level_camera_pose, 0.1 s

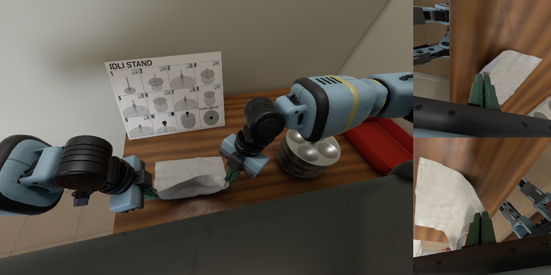R 67 443 182, -24 94 -25, 73 1 -68, 2. L -147 442 138, 25 97 6, -20 -1 98, 2. Base. Camera 563, 0 80 60, 100 0 0
R517611295476594475573501432002 L463611284525597506480499598002 B500500500

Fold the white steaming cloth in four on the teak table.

R517611297476594475574501432000 L463611286526597503482501598004
